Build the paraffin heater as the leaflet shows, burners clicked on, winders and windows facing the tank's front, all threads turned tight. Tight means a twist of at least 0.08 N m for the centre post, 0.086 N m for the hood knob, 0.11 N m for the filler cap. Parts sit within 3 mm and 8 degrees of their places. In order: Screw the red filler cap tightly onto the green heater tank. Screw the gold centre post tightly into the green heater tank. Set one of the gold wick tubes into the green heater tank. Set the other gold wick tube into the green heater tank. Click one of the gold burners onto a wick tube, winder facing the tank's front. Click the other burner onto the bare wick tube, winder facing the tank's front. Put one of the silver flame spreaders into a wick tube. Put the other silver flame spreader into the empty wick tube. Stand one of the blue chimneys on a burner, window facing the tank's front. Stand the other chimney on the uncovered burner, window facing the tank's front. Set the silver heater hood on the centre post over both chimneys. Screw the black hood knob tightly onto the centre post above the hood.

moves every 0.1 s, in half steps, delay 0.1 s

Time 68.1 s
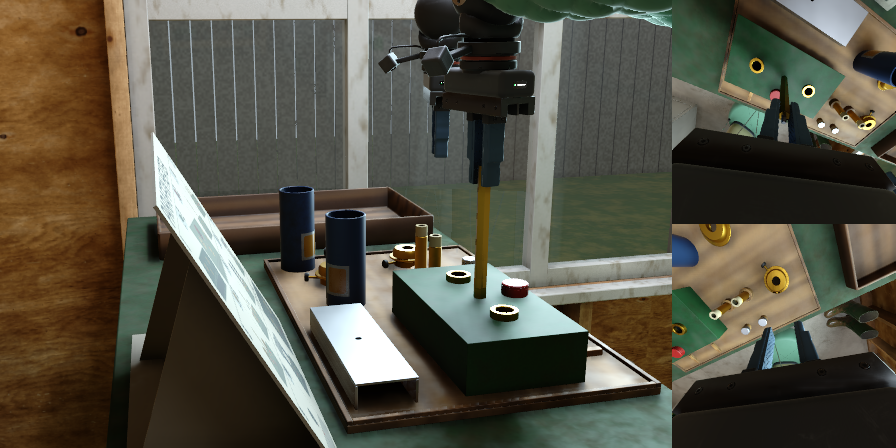C514 R543551561500600500501500600029e621473659 L546546477500600500455500589013e610484368

L502496502500500500500
hold
hold
hold
L504496502500500500516
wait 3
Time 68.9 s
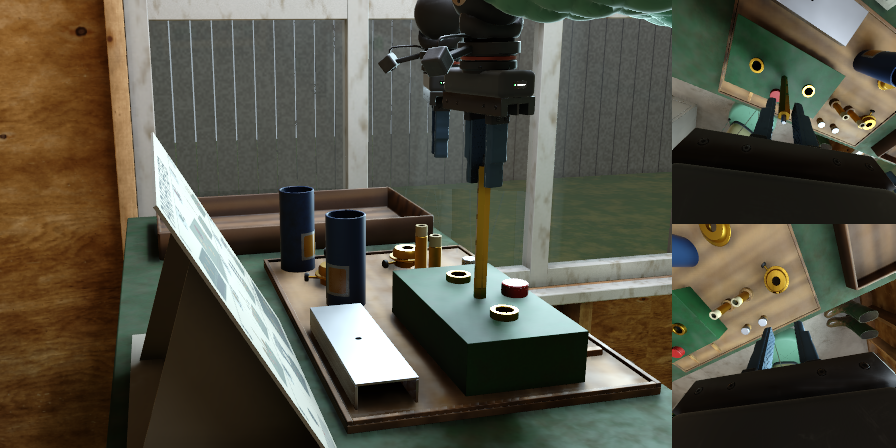C514 R543551561500600500501500600029e621473659 L546546477500600500455500589029e610484368

R502498500500500500505
R500502496500498500500 L502496500500502500500
R497510486500492500500 L504488500500504500500
R491524470500486500500 L504470502
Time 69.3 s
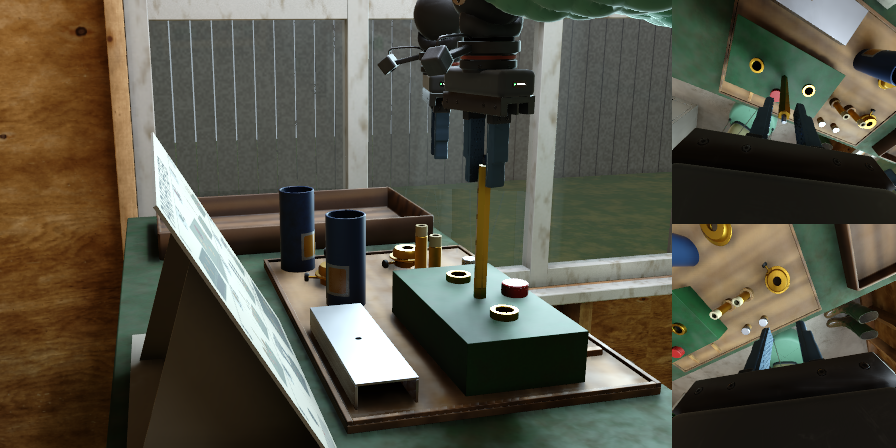C514 R542551560500600500500500600034e621473658 L546545477501600500456500590029e610484368

R484538451500478500500 L502454500
R477552431500470500500 L496442498
R473558427500468500500 L486442489e495478512
R477552435500470502500 L471454477e496484510
